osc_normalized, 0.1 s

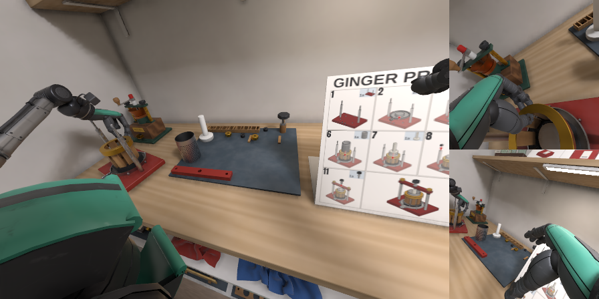R 374 1 272, -4 64 -77, 49 68 54, 96, tips 15 -12 123, 21 106 124, 4 106 125, -13 107 122, -28 104 102. L 222 753 130, 1 -3 -100, -83 -56 0, 10, tips 15 -32 125, 24 -57 127, 6 -57 125, -10 -43 56, -22 -42 51. Base. Head 46 26. Camera 170 66 365, 51 64 -57, 70 -70 -17

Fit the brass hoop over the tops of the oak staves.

[0.000, 0.000, 0.000, 0.000, 0.000, 0.000, -1.00, 0.000, 0.000, 0.000, 0.000, 0.000, 0.000, 0.000, 0.000, 0.000, 0.000, 0.000, 0.000, 0.000, 0.000, 0.000, 0.000, 0.000, 0.000, 0.000, 0.000, 0.000, 0.76, 0.001, 0.008, 0.001, 0.000, 0.000, 0.000, 0.001, -0.006, 0.001, 0.000, 0.000, 0.000, 0.000, 0.000, 0.000, 0.000, 0.000, 0.000, 0.000, 0.000]
